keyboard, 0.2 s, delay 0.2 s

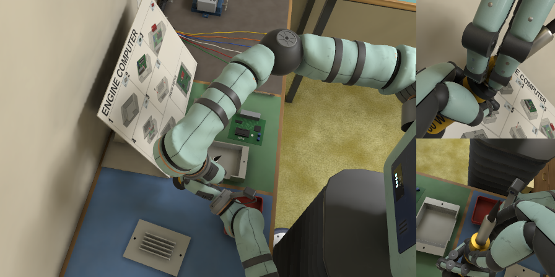R 40 744 361, -20 84 51, 81 43 -39, 21, tips 12 22 104, 17 56 105, 3 55 105. L 10 780 408, -21 -14 97, 96 15 23, 0, tips 12 -39 101, 17 -35 103, 3 -37 102. Base. Camera 1736, 6 86 50, 100 -6 0

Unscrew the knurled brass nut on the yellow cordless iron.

R> w1 z7 thumb 0 -4 0 index 0 3 0 middle 0 3 0
